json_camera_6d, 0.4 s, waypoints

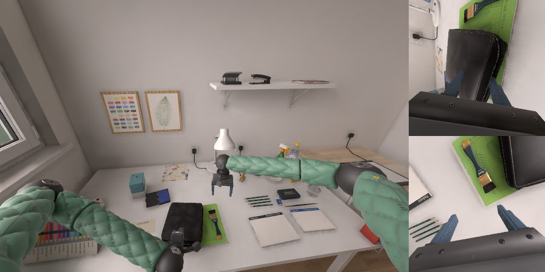R 101 335 840, -1 94 35, -99 -4 9, 90. L -108 474 671, 2 27 96, -2 96 -27, 55. Base. Camera 791, 0 -90 -43
{"right": {"position": [0.101, 0.335, 0.840], "rotation": [-0.102, 0.351, -0.931, -0.995, -0.045, 0.092], "gripper": 0.090}, "left": {"position": [-0.108, 0.474, 0.671], "rotation": [1.000, 0.013, -0.025, -0.019, 0.962, -0.272], "gripper": 0.055}, "base": [0.000, 0.000, 0.000]}

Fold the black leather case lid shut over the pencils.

{"right": {"position": [0.101, 0.335, 0.840], "rotation": [-0.102, 0.351, -0.931, -0.995, -0.046, 0.092], "gripper": 0.090}, "left": {"position": [-0.108, 0.485, 0.668], "rotation": [1.000, 0.012, -0.027, -0.020, 0.959, -0.284], "gripper": 0.058}, "base": [0.000, 0.000, 0.000]}
